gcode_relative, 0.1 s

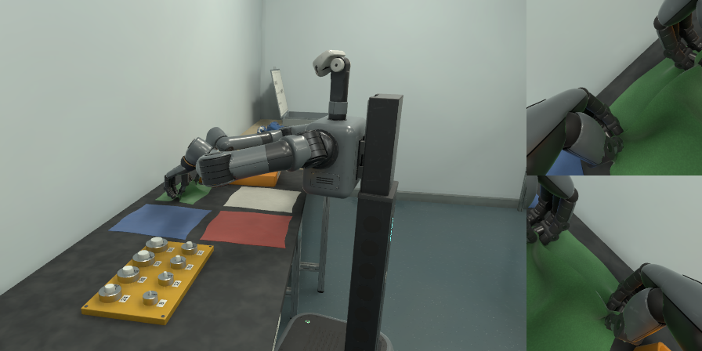R 658 -12 21, -1 0 -100, 92 39 -1, 1, tips 17 41 121, 24 56 124, 6 60 124, -13 56 121. L 622 150 22, 1 -1 -100, -100 -8 -1, 0, tips 18 -43 121, 25 -59 124, 6 -59 124, -13 -54 121. Base. Camera -244 1351 523, 37 -88 -28, -92 -39 2

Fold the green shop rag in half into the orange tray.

T1 G91 G1 X0.8 Y-0.8 Z10.2 A-0.5 B-0.5 C-0.4 S0.1
T1 M100 (index) 0.0 -0.9 0.3
T2 G91 G1 X0.2 Y0.4 Z10.0 A0.4 B0.6 C0.0 S0.0
